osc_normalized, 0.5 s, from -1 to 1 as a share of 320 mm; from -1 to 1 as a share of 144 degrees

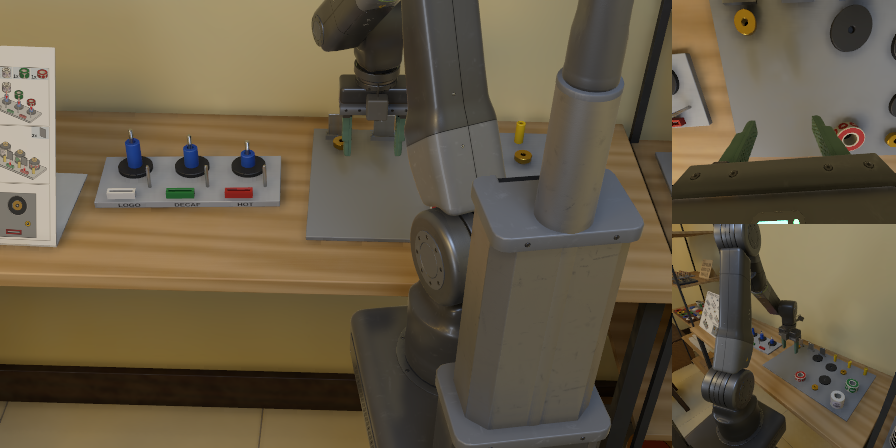R 471 47 97, 1 1 -100, -11 -99 -1, 70. Base. Camera -807 298 975, 77 -12 -62, -14 -99 1

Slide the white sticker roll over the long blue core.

[-0.170, -0.400, 0.001, 0.000, 0.000, 0.000, -0.26, 0.000, 0.000, 0.000]
